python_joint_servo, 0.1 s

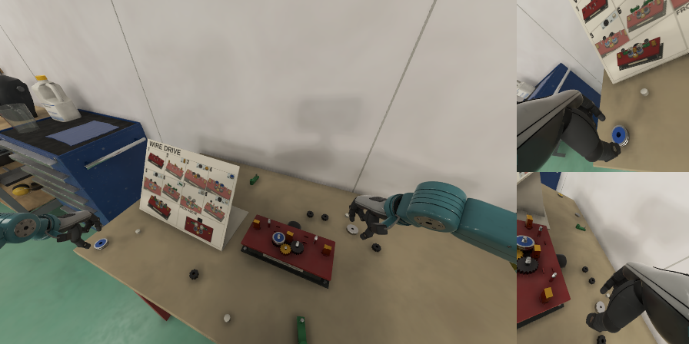R joints 25 74 -30 130 46 -69 51, 417 -325 161, -1 0 -100, 100 0 -1, 27, tips 15 18 124, 15 76 125, 7 43 74. L joints 63 65 -79 69 80 -32 6, 543 501 58, 0 0 -100, -100 0 0, 31, tips 15 -15 124, 15 -78 126, 6 -44 74. Torso joints 382. Base. Camera 131 -10 601, 79 -9 -61, -11 -99 0
right.servo_j([0.439, 1.288, -0.527, 2.277, 0.794, -1.202, 0.895])
right.gripper.move(0.027)
right.move_thumb(0.015, 0.018, 0.124)
right.move_index(0.015, 0.076, 0.125)
right.move_middle(0.007, 0.043, 0.074)
left.servo_j([1.094, 1.138, -1.378, 1.199, 1.400, -0.556, 0.107])
left.gripper.move(0.031)
left.move_thumb(0.015, -0.015, 0.124)
left.move_index(0.015, -0.078, 0.126)
left.move_middle(0.006, -0.044, 0.074)
torso.move(0.382)
base.move(0.000, 0.000, 0.000)

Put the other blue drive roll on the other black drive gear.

right.servo_j([0.342, 1.463, -0.487, 2.251, 0.860, -1.018, 0.892])
right.gripper.move(0.028)
right.move_thumb(0.015, 0.017, 0.124)
left.servo_j([1.093, 1.136, -1.378, 1.196, 1.399, -0.555, 0.107])
left.move_index(0.015, -0.079, 0.126)
